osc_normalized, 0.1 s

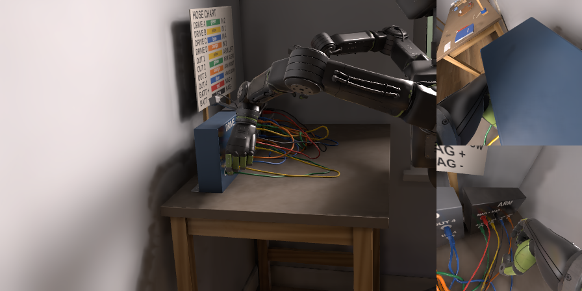R 471 -357 163, 15 10 -98, 58 -81 0, 26, tips 17 18 107, 17 75 108, 6 44 74, -10 40 66, -21 39 59. L 568 148 52, 18 -18 -97, 3 -98 19, 10, tips 17 -29 107, 18 -64 108, 6 -43 70, -10 -41 61, -22 -40 55. Base. Camera 138 1486 504, 32 -91 -26, -95 -31 -7

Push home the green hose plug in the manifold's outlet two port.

[0.000, 0.000, 0.000, 0.000, 0.000, 0.000, 0.45, 0.000, 0.000, 0.000, 0.000, 0.000, 0.000, 0.000, 0.000, 0.000, 0.000, 0.000, 0.000, 0.000, 0.000, 0.000, -0.087, -0.001, 0.034, 0.050, -0.019, 0.002, 0.82, 0.000, 0.000, 0.000, 0.000, 0.000, 0.000, 0.000, 0.000, 0.000, 0.000, 0.000, 0.000, -0.001, -0.003, 0.006, 0.000, 0.000, 0.000]
